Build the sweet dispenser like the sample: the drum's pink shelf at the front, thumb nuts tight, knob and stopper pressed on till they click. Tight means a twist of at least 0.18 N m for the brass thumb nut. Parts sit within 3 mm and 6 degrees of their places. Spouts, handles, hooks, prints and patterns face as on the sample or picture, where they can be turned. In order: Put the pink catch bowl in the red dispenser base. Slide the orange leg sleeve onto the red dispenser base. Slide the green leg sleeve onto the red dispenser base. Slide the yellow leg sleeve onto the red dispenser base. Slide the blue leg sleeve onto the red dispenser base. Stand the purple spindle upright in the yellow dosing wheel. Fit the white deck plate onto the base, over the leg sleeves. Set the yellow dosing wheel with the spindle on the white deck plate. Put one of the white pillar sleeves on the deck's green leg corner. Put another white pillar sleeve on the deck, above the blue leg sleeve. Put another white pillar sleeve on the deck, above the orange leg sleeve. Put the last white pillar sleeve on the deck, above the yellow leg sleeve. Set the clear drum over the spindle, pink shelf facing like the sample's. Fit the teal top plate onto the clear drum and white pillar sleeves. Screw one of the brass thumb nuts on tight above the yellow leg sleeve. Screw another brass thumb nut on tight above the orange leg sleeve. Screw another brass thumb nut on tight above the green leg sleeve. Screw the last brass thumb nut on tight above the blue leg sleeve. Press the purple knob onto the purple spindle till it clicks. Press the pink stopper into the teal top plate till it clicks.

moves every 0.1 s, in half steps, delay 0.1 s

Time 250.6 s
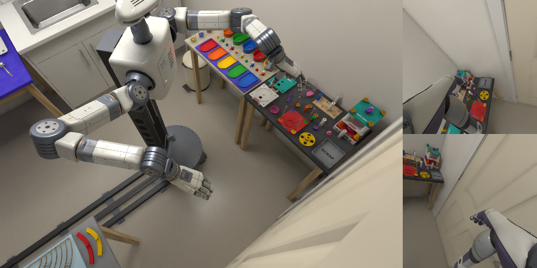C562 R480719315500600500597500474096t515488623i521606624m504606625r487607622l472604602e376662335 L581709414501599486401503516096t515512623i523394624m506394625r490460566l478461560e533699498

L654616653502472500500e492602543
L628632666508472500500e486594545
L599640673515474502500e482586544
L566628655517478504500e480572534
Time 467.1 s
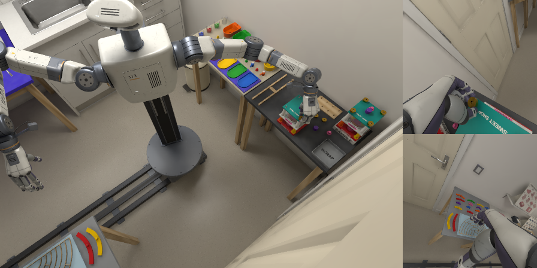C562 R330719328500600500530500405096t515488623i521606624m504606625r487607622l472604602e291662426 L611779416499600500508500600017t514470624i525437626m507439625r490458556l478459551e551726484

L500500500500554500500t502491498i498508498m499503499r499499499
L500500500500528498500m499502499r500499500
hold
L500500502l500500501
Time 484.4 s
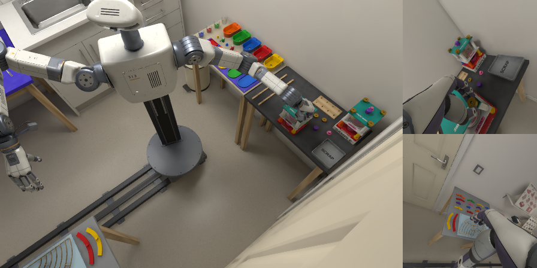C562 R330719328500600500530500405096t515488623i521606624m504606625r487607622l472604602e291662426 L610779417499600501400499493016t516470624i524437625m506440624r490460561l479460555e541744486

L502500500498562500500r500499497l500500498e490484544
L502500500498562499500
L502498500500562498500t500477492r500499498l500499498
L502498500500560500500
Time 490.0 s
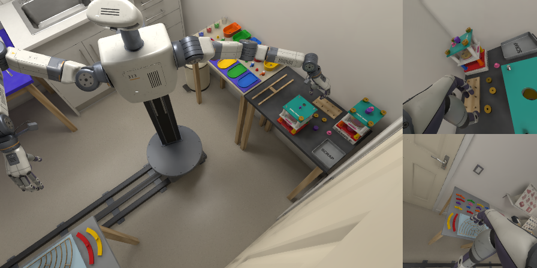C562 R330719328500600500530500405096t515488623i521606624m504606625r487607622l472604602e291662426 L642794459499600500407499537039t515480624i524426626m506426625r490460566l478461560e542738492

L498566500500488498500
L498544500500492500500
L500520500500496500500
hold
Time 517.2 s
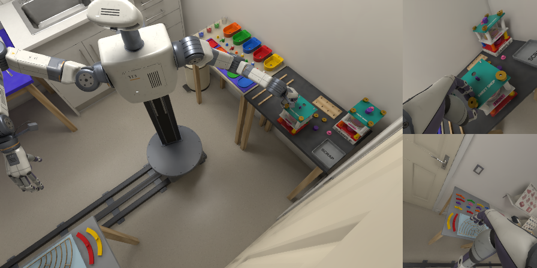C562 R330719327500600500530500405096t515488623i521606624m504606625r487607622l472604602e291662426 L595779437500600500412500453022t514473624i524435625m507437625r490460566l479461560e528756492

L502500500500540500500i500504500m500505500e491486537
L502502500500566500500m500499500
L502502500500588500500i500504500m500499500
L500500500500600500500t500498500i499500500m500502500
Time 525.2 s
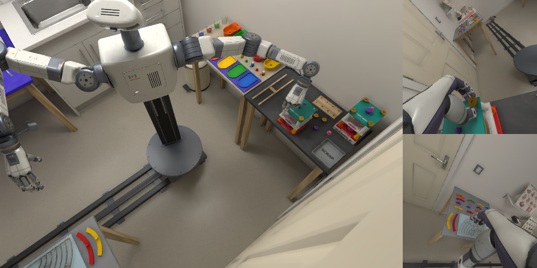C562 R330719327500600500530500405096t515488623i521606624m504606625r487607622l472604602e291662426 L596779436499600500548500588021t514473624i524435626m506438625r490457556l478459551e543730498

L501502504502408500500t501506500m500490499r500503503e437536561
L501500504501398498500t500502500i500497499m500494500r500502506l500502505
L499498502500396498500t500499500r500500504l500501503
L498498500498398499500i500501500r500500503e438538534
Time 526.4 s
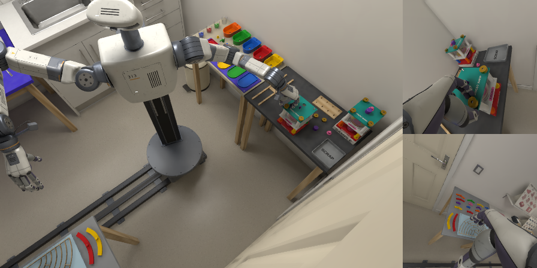C562 R330719328500600500530500405096t515488623i521606624m504606625r487607622l472604602e291662426 L595779437500600499400500492032t515477624i524430625m506429625r490459566l478461559e525754499

L500500500504434501500m500505500
L498502500502464501500t500496500i500505500m500505500
L500500502502492500500t500501500i500505500m500505500
L500500502500518500500i500505500m500505500
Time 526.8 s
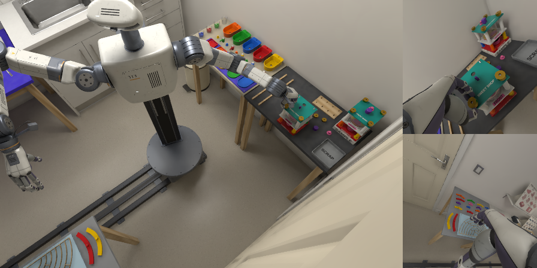C562 R330719327500600500530500405096t515488623i521606624m504606625r487607622l472604602e291662426 L595779437500600500411500454022t515473625i524435625m506436625r490460566l478461559e528755492

L500502502500540502500i500499500m500505500e489486538
L500502502500568502500t500498500i500501500m500501500
L502502500500592502500t500493499i499504499m500501499r500500499
L500500500498602500500t501489498i499506499m500503498r500500497l501500498
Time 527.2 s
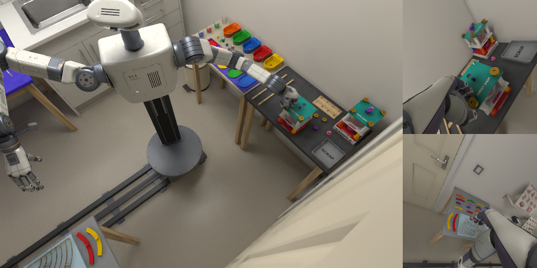C562 R330719328500600500530500405096t515488623i521606624m504606625r487607622l472604602e291662426 L595779437499600501400499490020t515473625i524437626m506440625r490460566l478461559e524751503

L500500500498604500500t501488497i499507498m500504498
L502502500498602500500t501490497r500500497l501500497
L502502500498602500500t500490497i499510497m500505498r500500497
L502502500498600500500i499509498r500500497l500500498
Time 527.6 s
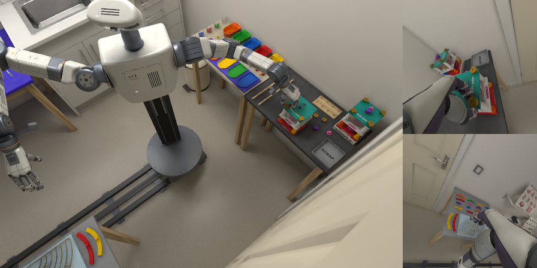C562 R330719328500600500530500405096t515488623i521606624m504606625r487607622l472604602e291662426 L596779437499600501422499562017t515470624i524437626m506440625r490460563l479461556e523742513

L500502498498600500500r500500497l500500498
L500502498498602500500r500500497l500499498
L500502500499604502500
L500502498500606502500r500499498l500499498
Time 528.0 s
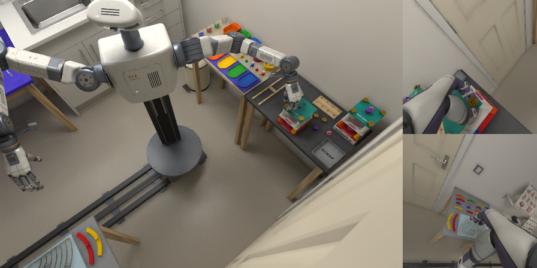C562 R330719328500600500530500405096t515488623i521606624m504606625r487607622l472604602e291662426 L596779437500600500485500599016t515470624i524437626m506441625r491460559l479460554e533735508

L498502499500604502500
L498500500499590502500
L500500502500572500500i499509497r499499499l500499499
L500500502500544500500t501493499i499507498m500502500
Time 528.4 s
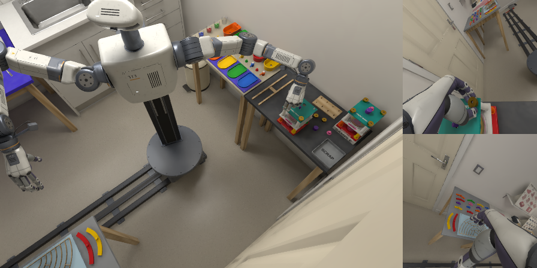C562 R330719327500600500530500405096t515488623i521606624m504606625r487607622l472604602e291662426 L596779436499600500553501585016t515470624i524437626m506441624r491459558l479459552e545728496

Lt501492498i499508497m500503499r499499499l500499499
Lt502491498i498509497r500499499
Lt502490497m499505498r500498499
L500500502
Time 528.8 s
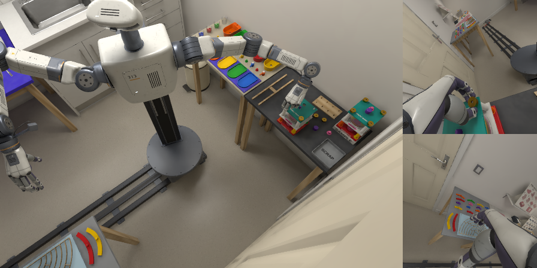C562 R330719327500600500530500405096t515488623i521606624m504606625r487607622l472604602e291662426 L596779436499600500564501577016t515470624i524437626m506440625r490458556l478458551e547726495

Lt501496499i500504499m500502499r499500500
L499500504502494500500t500501500i501500500m501500500r500501500
L499500504502480500500t500503500i500498500m501497500
L499500504500462500500t500504500i500496500m500496500e475516531
L499500502500438500500t500507500i499492499m500490500r500501502l500501502
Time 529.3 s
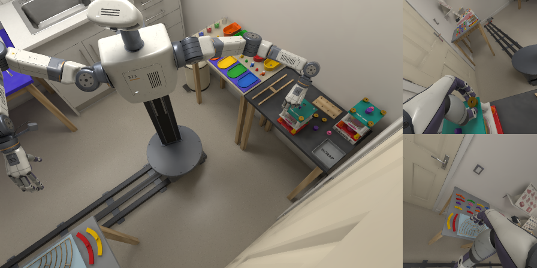C562 R330719327500600500530500405096t515488623i521606624m504606625r487607622l472604602e291662426 L596779436499600500553500585022t514473624i524434626m507437625r490458556l478458551e544728498

L499500502502416500500t500504500i499494499m500490500r500501506l500501503
L500500502501402498500i499497500m500494500r500501506l501503504
L500500502500398498500t501500500r500500503l501502505
L500500500500398498500i500501500r500500502l500500503
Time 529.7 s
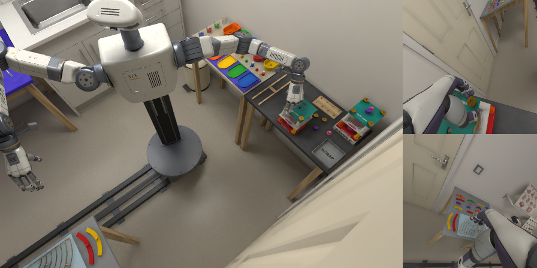C562 R330719328500600500530500405096t515488623i521606624m504606625r487607622l472604602e291662426 L596779437499600501497499600033t514477624i523429625m507428625r490460562l478460555e531736509

L500500500500400500500m500501500r500500502l500500503e447536526
L500502500500400500500e456546505
L500500500500398500500r500500502
L500500500500400500500r500500502l501500501
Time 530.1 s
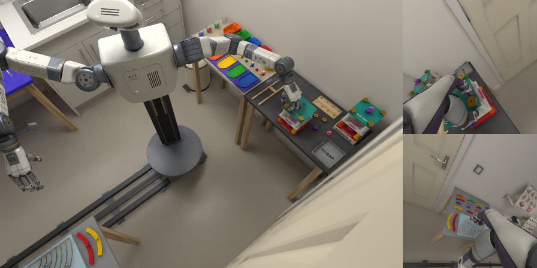C562 R330719328500600500530500405096t515488623i521606624m504606625r487607622l472604602e291662426 L595779437499600500429499570032t515477624i524430625m507429625r490460564l478461558e522744512

L500500500502398500500i500501500m500501500r500500502
L500500500502412500500t500496500i500504500m500505500
L500500500502432500500
L500502500502460500500i500505500m500505500
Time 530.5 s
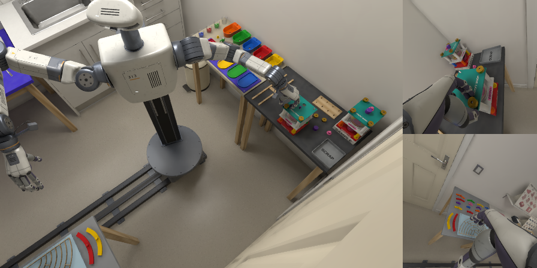C562 R330719328500600500530500405096t515488623i521606624m504606625r487607622l472604602e291662426 L595779437499600500400499504026t515474624i524433625m507433625r490460566l479461559e523751504

Lt500497500i500505500m500505500
Lt500497500i500505500m500505500
Lt500497500i500505500m500505500
Lt500502500i500500499m500505500
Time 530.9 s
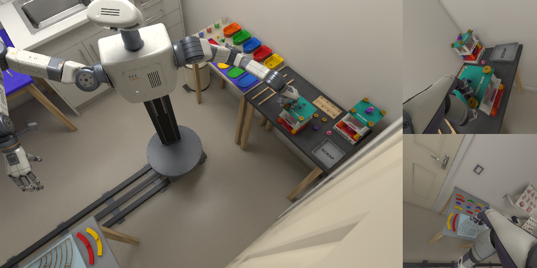C562 R330719328500600500530500405096t515488623i521606624m504606625r487607622l472604602e291662426 L595779437500600500400500498020t515472624i524436626m507438625r490460566l479461559e524752503

L500502500500502500500t500499500i500502499m500501500
Lt501489497i499507498m499504498r500500499l500500499
Lt501480495i498511498m499508496r500500497l500500497
Lt501483495i498509497m499507496
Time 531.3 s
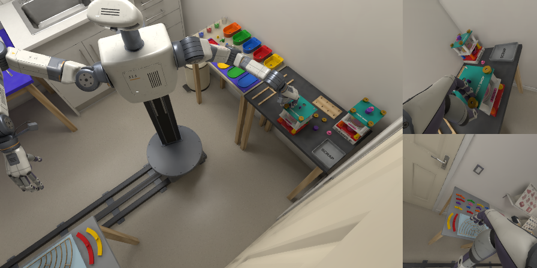C562 R330719328500600500530500405096t515488623i521606624m504606625r487607622l472604602e291662426 L595779437500600500400500499017t515471624i524437626m506441625r490460565l479461558e524752503

L500500500500516502500t501483495i498511497m500507497r500500497l501500497
L500500500500542502500r500500497l501499498
L500500500500560500500t501483495m500507497l501499498
L500500500498564500500t502482495r500500497l500500498
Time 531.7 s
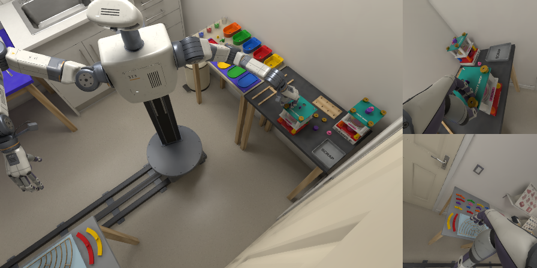C562 R330719328500600500530500405096t515488623i521606624m504606625r487607622l472604602e291662426 L595779437499600501402499519016t515471624i523438626m506441625r490460561l479460555e522749507

L500500500498562500500t502480493i498513495m500509496l500500498
L500500500500564500500t502478492i498514495m500510496r500499497l500500498
L500500500500564500500t502477492i498515495l500499498
L500500500500562500500r500499498
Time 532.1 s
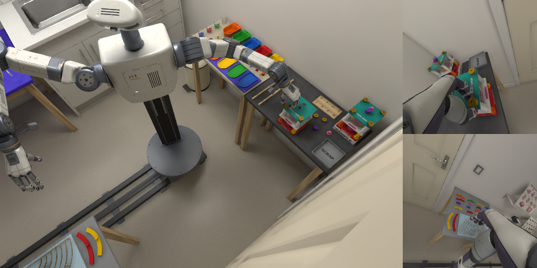C562 R330719328500600500530500405096t515488623i521606624m504606625r487607622l472604602e291662426 L596779437500600501421499562016t515470624i524437626m507441625r490459558l479460553e522743512

L500500500498546500500r500499498l500499499
L498500500498522500500
hold
Lr499499499l500499499
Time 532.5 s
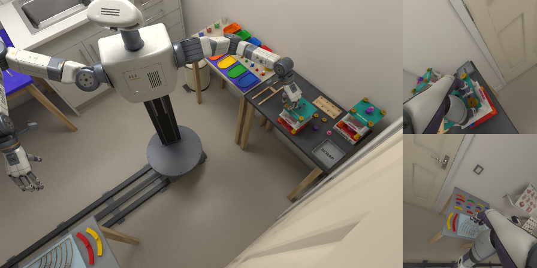C562 R330719328500600500530500405096t515488623i521606624m504606625r487607622l472604602e291662426 L596779437500600500441500581016t515470624i524438626m507441625r490458556l478459551e524741513

hold
L498500500502516501500
L498500500502542501500
L498500500500558500500
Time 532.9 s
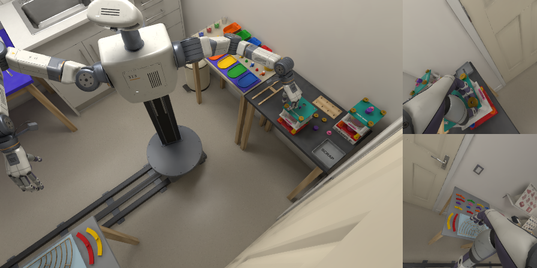C562 R330719328500600500530500405096t515488623i521606624m504606625r487607622l472604602e291662426 L596779437500600500453499588016t515470624i524438626m507441625r490457556l478458550e526739512

L498500500500562500500
L498500500500564502500
L499500502500564502500
L499500502500564502500
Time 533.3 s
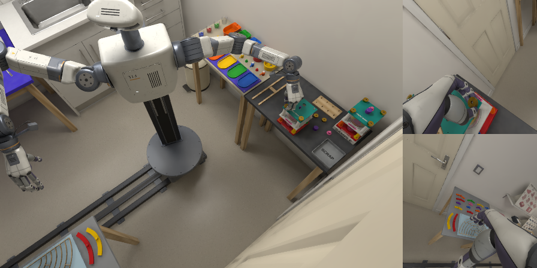C562 R330719328500600500530500405096t515488623i521606624m504606625r487607622l472604602e291662426 L596779436500600500492500600016t515470624i524437626m507441625r490457556l478458550e533736508

L499500502500564500500
L499500502500548500500
L499500502500524502500
hold
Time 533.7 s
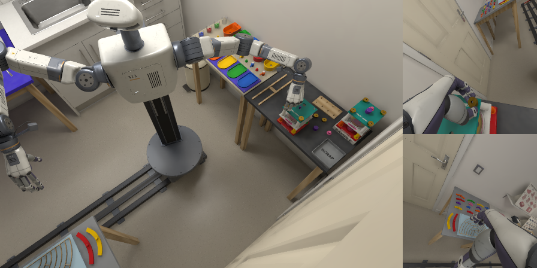C562 R330719327500600500530500405096t515488623i521606624m504606625r487607622l472604602e291662426 L596779436500600499530501595016t516470624i524437626m507441625r490457556l478458550e539733502

hold
L499500502502522500500
L499500502502544500500e531472476
L499500502502554500500t500478492i497516494m499508496
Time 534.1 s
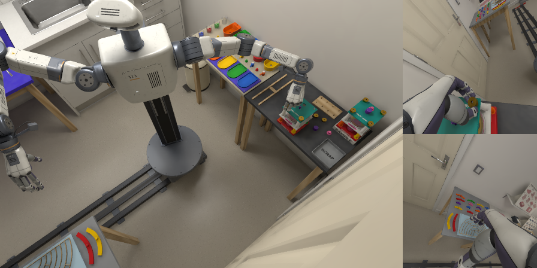C562 R330719328500600500530500405096t515488623i521606624m504606625r487607622l472604602e291663426 L596779436500600500541500591016t517470624i524437626m506441625r490457556l478458550e543730499

L499500502502550500500
L499500504500532502500
L499500504500512502500
Lt497478492
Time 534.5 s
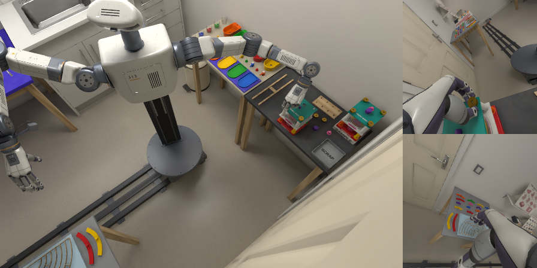C562 R330719327500600500530500405096t515488623i521606624m504606625r487607622l472604602e291663426 L596779436499600500565501576016t518470624i523436626m505442625r490457556l478458550e547726495

hold
Lt497484495i499513496m500505498
L499498502502498500500t499494499i500505499m500502500
L499496502502492500500t500501500i500499500m500499500
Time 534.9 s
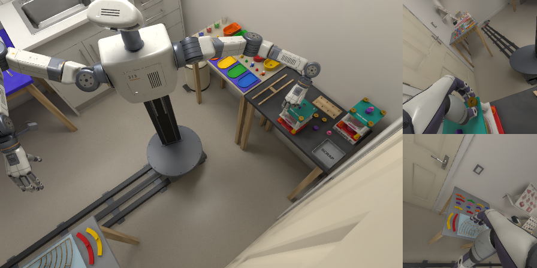C562 R330719327500600500530500405096t515488623i521606624m504606625r487607622l472604602e291663426 L596779436499600500565501576016t517470624i524437626m505441625r490457556l478458550e547726495

L499496502500474500500t500503500i499496500m500497500
L499496502500454500500t500505499i499495499m500495499
L496498501502430500500t499507500i499493499m501489499r500500503l500502504e453532549
L498500500502410500500t498504500i500496500m501490500r500501504l500501503
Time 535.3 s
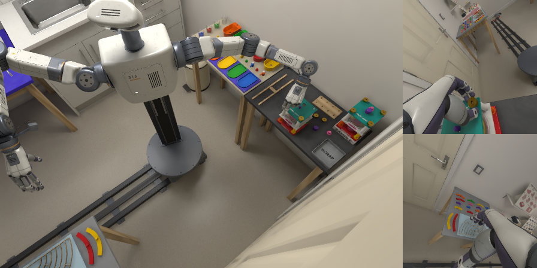C562 R330719328500600500530500405096t515488623i521606624m504606625r487607622l472604602e291663426 L596779436499600500544500590025t517474624i523432626m505437625r490457556l478458551e541731501

L500500502500402500500m501494501r500502507l501502505
L500500502500398498500i501501500r500501503l501501502
L498500500500398498500m500501500r500500502l500500502
L498500500500400500500m500501500r500500502l501501503e449538519
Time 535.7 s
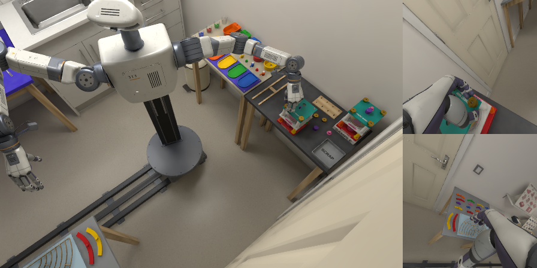C562 R330719328500600500530500405096t515488623i521606624m504606625r487607622l472604602e291663426 L595779437500600501463499593033t516477624i524429626m506429625r490459562l478460556e527738512

L500500500500402500500e460550496
L500500498500398500500r500500502l501501503
L500500498500398500500r500500502
L500500500500402500500t499496500i500505500m500505500r500501502
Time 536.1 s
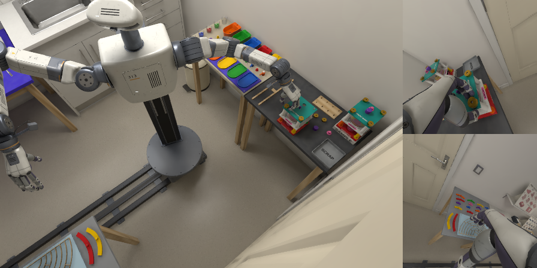C562 R330719328500600500530500405096t515488623i521606624m504606625r487607622l472604602e291662426 L595779437499600500410499543032t516477624i524430625m506430625r490459564l479461559e521748509

L500500500502420500500
L500500500502440500500t500496500i500505500m500505500
L500502500502470500500t500497500i500506500m500505500
L500502500502494501500t500497500i500505500m500505500
